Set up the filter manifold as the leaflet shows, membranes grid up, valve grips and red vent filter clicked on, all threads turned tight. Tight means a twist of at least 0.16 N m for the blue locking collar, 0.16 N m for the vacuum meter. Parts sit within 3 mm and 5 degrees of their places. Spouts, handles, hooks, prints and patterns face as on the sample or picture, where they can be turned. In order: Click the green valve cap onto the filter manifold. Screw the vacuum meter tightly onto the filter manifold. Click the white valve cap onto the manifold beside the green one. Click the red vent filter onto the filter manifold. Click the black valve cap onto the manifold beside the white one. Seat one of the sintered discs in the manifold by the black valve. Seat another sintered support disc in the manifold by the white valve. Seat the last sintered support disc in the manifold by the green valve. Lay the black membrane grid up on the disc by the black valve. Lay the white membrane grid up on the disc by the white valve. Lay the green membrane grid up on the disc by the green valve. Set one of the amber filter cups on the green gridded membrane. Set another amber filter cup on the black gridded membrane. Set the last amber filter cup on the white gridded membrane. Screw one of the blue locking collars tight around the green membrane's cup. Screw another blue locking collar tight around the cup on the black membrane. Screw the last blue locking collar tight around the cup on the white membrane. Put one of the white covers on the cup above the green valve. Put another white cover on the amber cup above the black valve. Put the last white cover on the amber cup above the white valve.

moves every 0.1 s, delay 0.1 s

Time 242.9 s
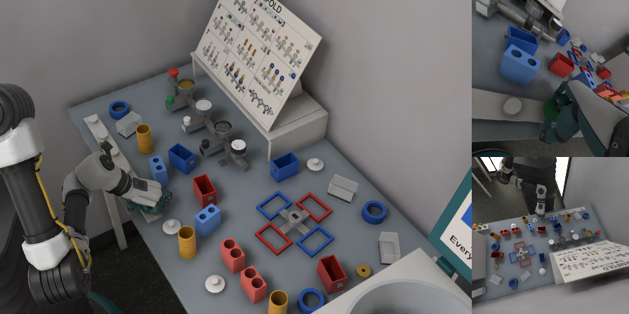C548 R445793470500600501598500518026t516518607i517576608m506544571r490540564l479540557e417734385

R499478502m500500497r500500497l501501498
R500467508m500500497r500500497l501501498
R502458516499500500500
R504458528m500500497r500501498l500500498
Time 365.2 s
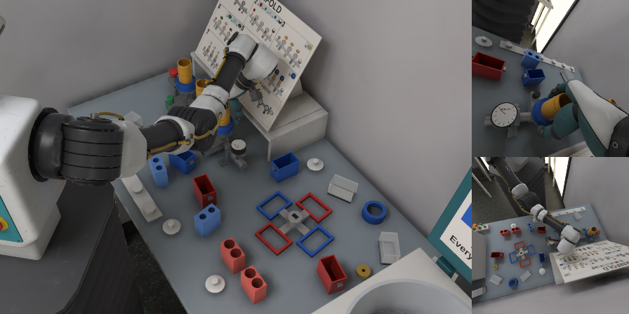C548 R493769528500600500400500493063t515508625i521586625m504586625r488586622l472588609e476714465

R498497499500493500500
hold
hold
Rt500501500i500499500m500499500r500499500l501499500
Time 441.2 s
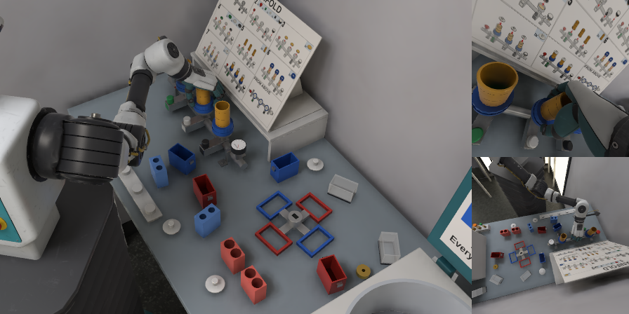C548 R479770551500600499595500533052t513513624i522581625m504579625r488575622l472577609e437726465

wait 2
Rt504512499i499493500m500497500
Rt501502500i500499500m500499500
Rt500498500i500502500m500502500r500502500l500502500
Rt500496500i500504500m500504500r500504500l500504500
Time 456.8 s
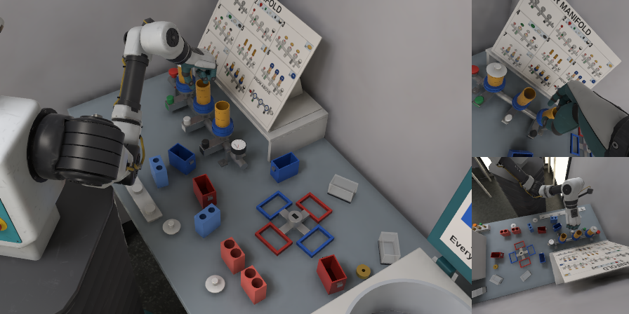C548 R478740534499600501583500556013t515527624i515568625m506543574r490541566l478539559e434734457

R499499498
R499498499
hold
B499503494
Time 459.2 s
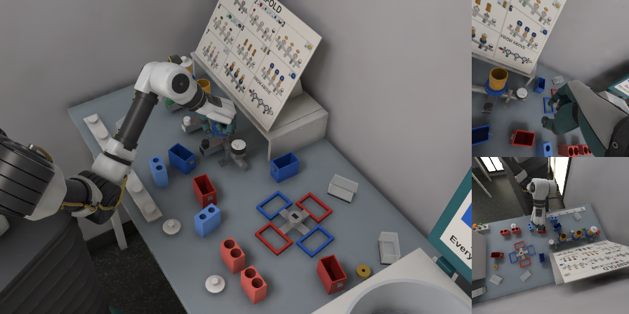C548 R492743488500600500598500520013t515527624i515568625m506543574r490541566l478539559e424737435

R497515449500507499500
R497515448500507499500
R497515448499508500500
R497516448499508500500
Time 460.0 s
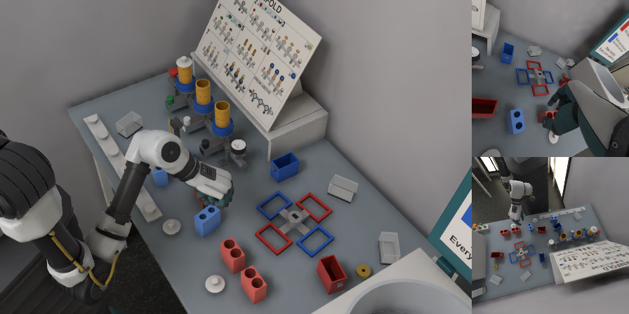C548 R490757445500600501600500499013t515527624i515568625m506543574r490541566l478539559e423751394

R498518450499508500500
R498522452499508500500
R498526456499507500500
R498533464500506500500
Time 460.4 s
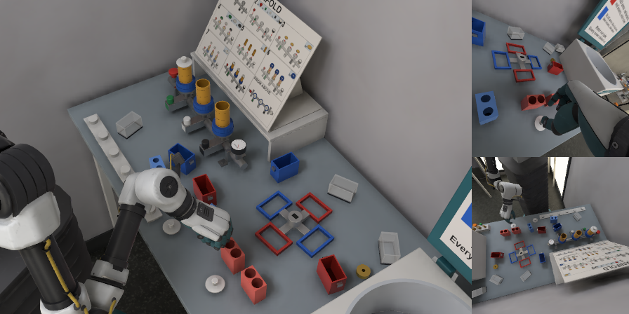C548 R489766424500600500599500488013t515527624i515568625m506543574r490541566l478539559e428745364

R498537474500504500500
R498532486
R499524496500501500500
R500514501
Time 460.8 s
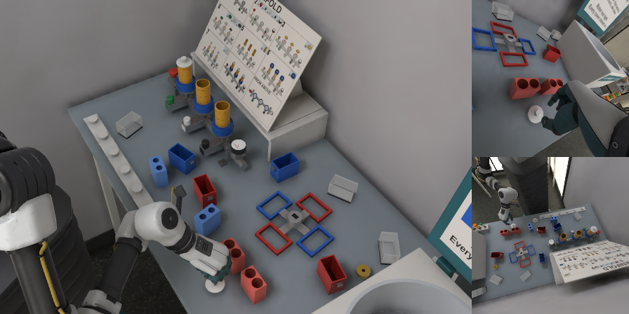C548 R489780414500600500599500484013t515527624i515568625m506543574r490541566l478539559e427738347

R500508502
hold
R500501501
hold
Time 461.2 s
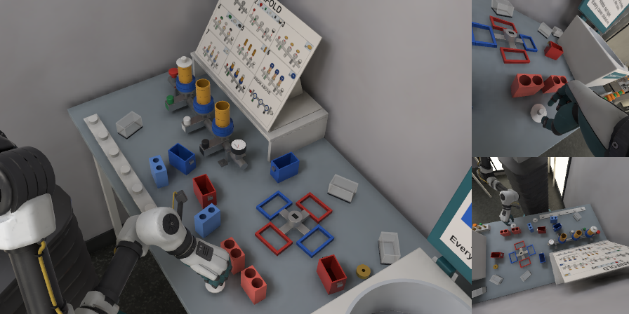C548 R489783414500600501599500483013t515527624i515568625m506543574r490541566l478539559e424738347

hold
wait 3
R500499503
hold
R500499503
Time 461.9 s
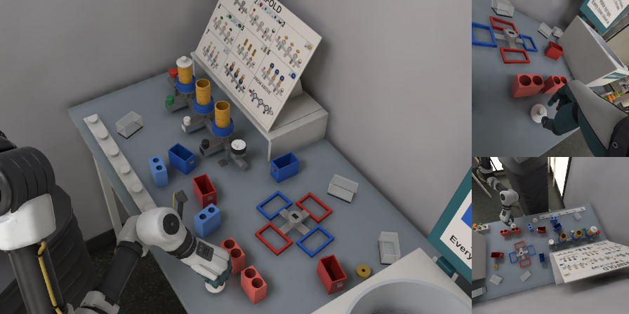C548 R489783414500600501599500483013t515527624i515568625m506543574r490541566l478539559e424739348

hold
hold
R500504501499500500500
R500509502
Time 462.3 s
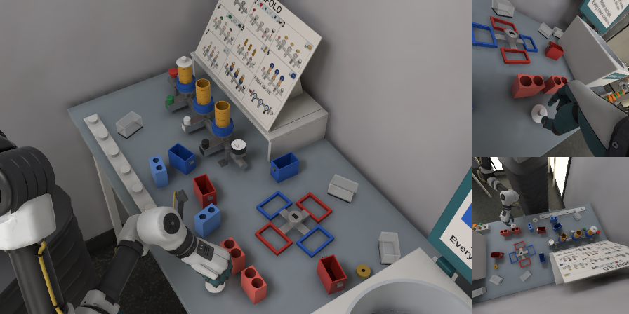C548 R489784414500600500599500483013t515527624i515568625m506543574r490541566l478539559e424739348

R500513502
R500513502
R500511501
R500508501
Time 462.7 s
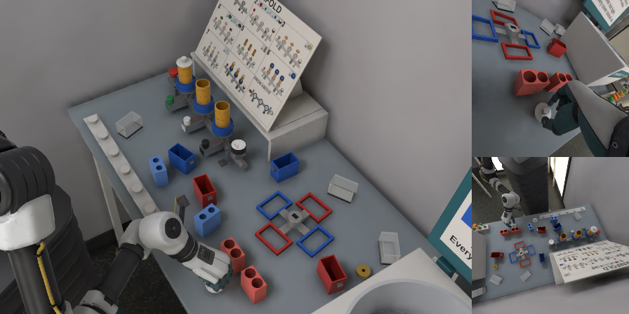C548 R489789415500600500599500483013t515527624i515568625m506543574r490541566l478539559e422740350

R499505501
hold
hold
hold
Rt500504500i500496500
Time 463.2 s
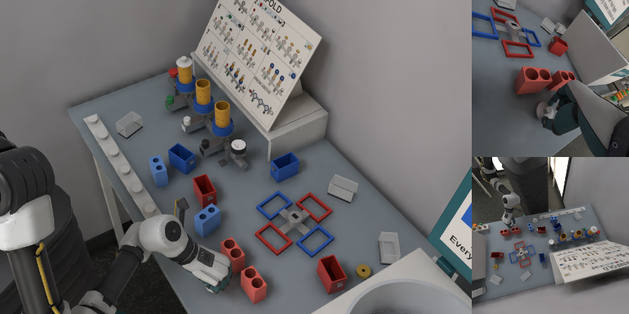C548 R489791415500600500599500483014t515527624i515568625m506543574r490541566l478539559e421741351

hold
hold
Rt500498500i500496500
Ri500496500
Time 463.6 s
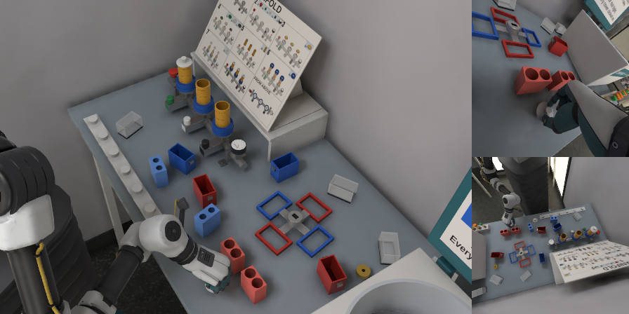C548 R489791415500600500599500483009t515529624i515564625m506543574r490541566l478539559e421741351

hold
Ri500495500
Ri500495500
Ri500495500
Ri501494500
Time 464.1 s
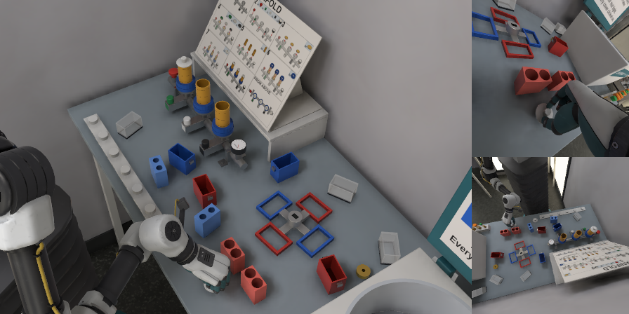C548 R489791415500600500599500483009t515527624i516559626m506543574r490541566l478539559e421741351

Ri501494500
Ri501493499
Rt500504500i500497499
Rt501509498i501494497m500500498r500500499l501500499
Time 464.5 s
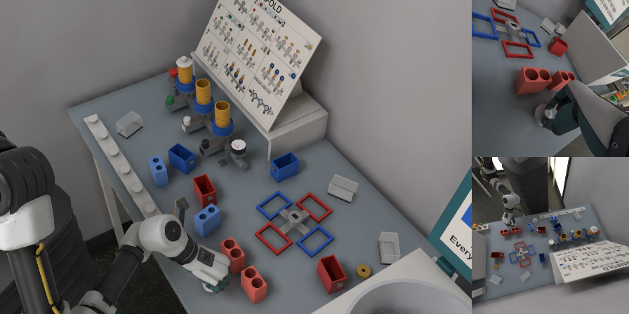C548 R489791415500600500599500483007t515526624i516554626m506543574r490541566l478539559e421741351

Rt502514497i502491496m500500497r500500497l501500497
Rm500500497
R500498501t501513497i502489496m500500497r500500497
R500495501t501512497m500500497r500500497l500500498
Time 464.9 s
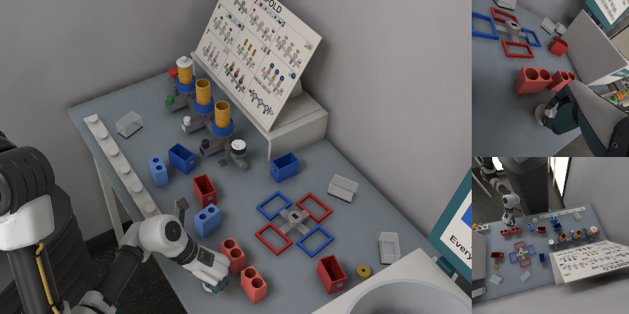C548 R489791415500600500599500483005t515529624i517554625m506543571r490541563l479539557e421741351

R500488502m500500497l500500498
R500479502m500500497r500500497l500501498
R499468504m500500497l501501498
R499456509m500500497r500501497l500501498
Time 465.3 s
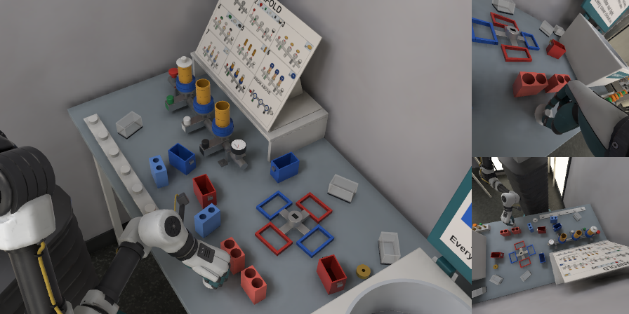C548 R489785415500600500599500483005t515529624i517554625m506544567r490541560l479540554e423740350

R500451517500497500500
R501450526499491500500t502512497m500501498l500501498
R500457536499487500500m500501498r499501498
R500466544500486500500
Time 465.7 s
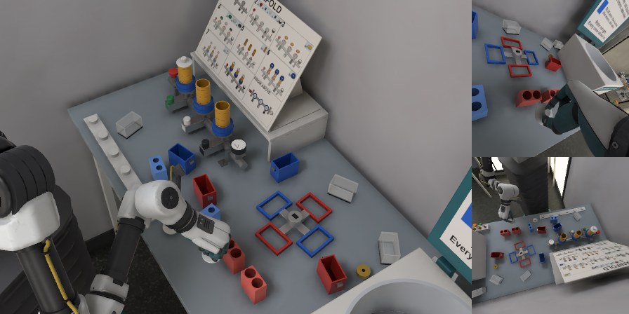C548 R490765422500600500600500491005t515529624i517554625m506544564r490541557l479541552e430741354

R500475550500486500500
R501482554500485500500
R501486556500485500500
R501487556500486500500
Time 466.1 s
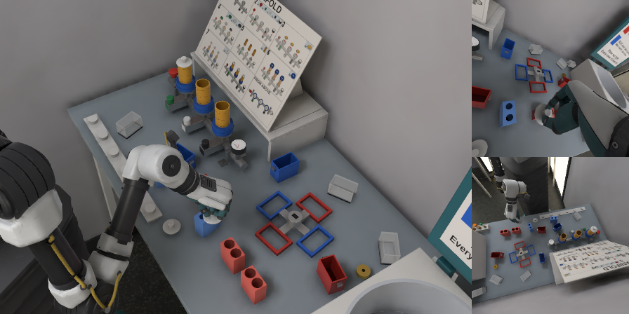C548 R490756443500600500599500512005t515529624i517554625m506545563r490542556l478541551e427749381

R501488554500486500500
R500488554500486500500
R500487555500486500500
R500487556501485499500
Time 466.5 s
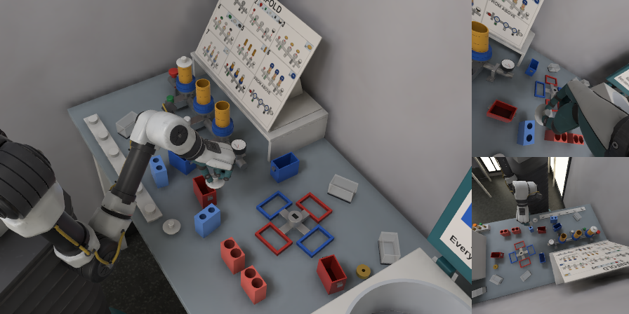C548 R491751466500600499595501532005t515529624i517554625m506545563r490542556l478541551e425749407

R500487555501485499500
R500487554501486500500
R501487554501486500500
R501487554500486500500
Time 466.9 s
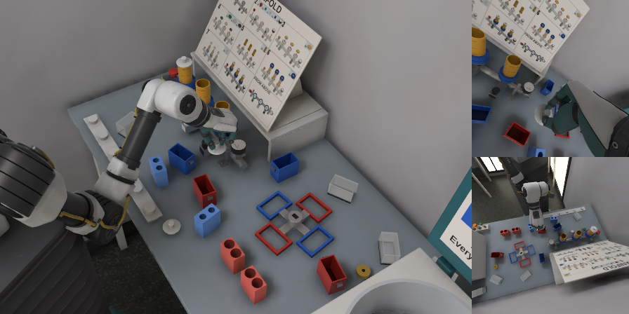C548 R492747489500600499586500551005t515529624i517554625m506545563r490542556l478541551e425742426

R500488553500486500500
R500488553501486500500
R500490552501486500500
R500492551501487500500
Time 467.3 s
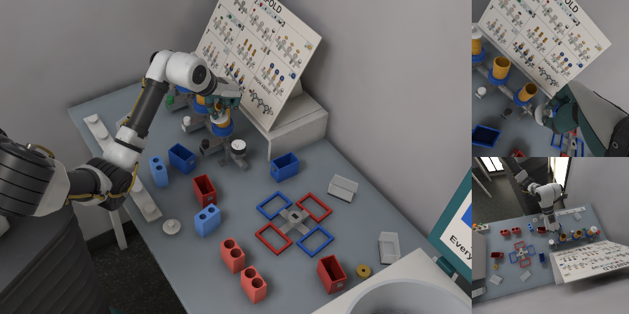C548 R492742512500600499574501568005t515529624i517554625m506545563r490542556l478541551e430732441

R499499542501490500500
R499506528501494500500
R499510513t503512497i501490496r500501500
R500508503501499499500
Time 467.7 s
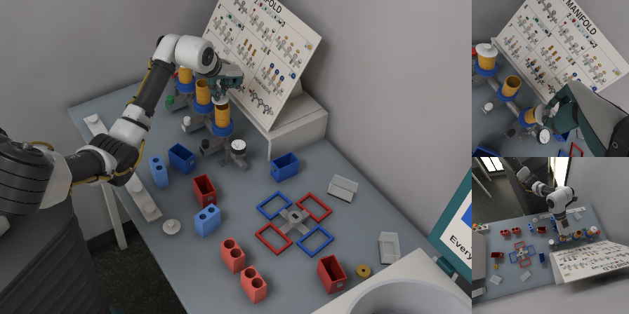C548 R493743528500600499564501576005t515529624i517554625m506545563r490542556l478541551e433723450

R499504499
R499502498
hold
R499499500
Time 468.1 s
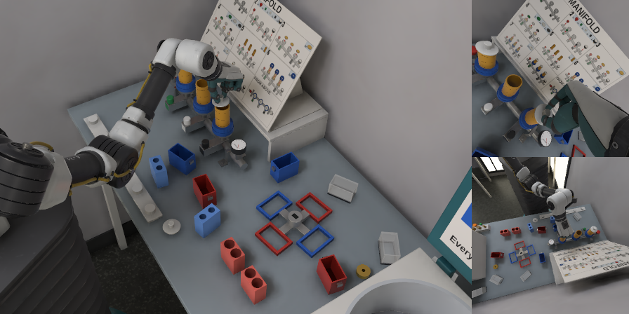C548 R493745528501600500564500577005t516529624i516554625m506545563r490543556l479541551e433723449

hold
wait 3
R498498499
R498498498
R497498498
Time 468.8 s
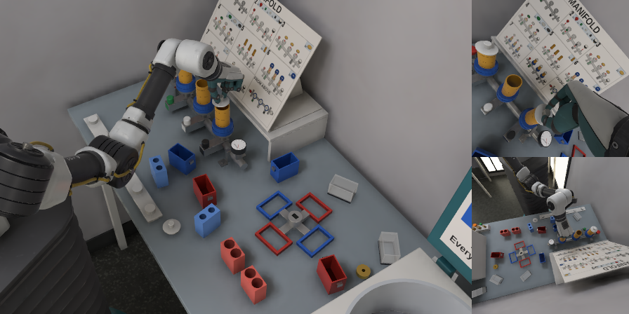C548 R493745528501600500564500577005t516529624i516554625m506545563r490543556l479541551e433723449

R498498498
hold
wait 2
R500499501
R501501502
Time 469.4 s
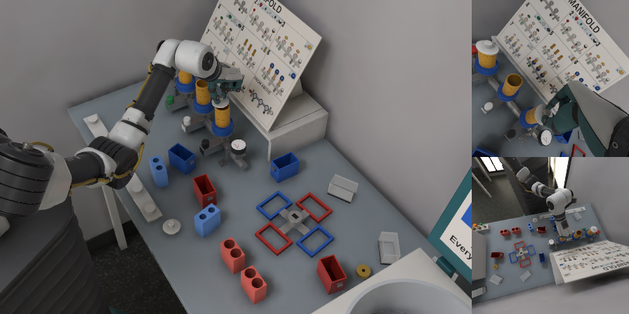C548 R493745527501600500564500577005t516529624i516554625m506545563r490543556l479541551e433724449

R501502502501500501500
R500503501
R499503500t501512497
R499504500
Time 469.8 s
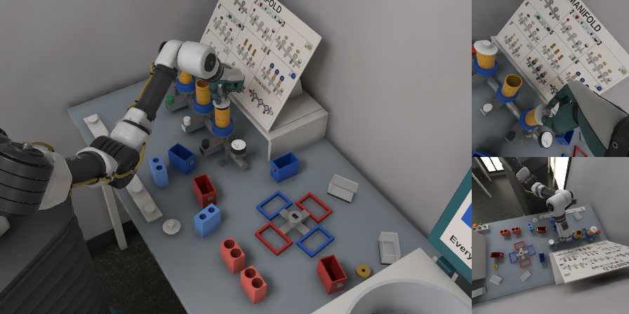C548 R494747528500600500564500577005t516529624i516554625m506545563r490543556l479541551e434724449

R499503500
R499504500
R498503499
R498501499
